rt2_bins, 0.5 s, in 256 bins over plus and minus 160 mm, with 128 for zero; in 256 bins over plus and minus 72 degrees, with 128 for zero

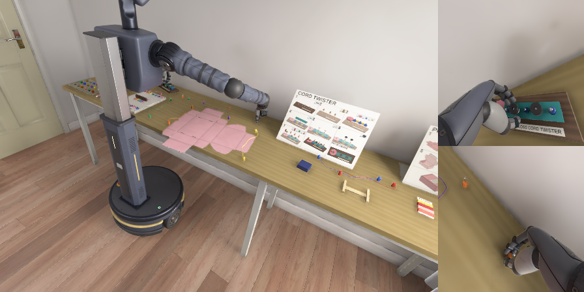R 515 -564 15, 0 0 -100, 97 26 0, 5, tips 15 36 124, 24 53 126, 6 57 126, -10 42 59, -22 40 54. L 560 266 60, 0 0 -100, -98 -20 0, 30, tips 15 -24 124, 24 -69 125, 6 -70 125, -10 -40 66, -21 -39 59. Base. Camera -760 -956 723, 72 37 -59, 51 -86 8

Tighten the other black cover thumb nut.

0 128 128 128 128 128 128 255 128 128 128 128 128 128 128 128 128 128 128 128 128 128 128 128 128 128 128 128 128 206 128 122 128 128 132 127 128 133 128 128 128 128 128 128 128 128 128 128
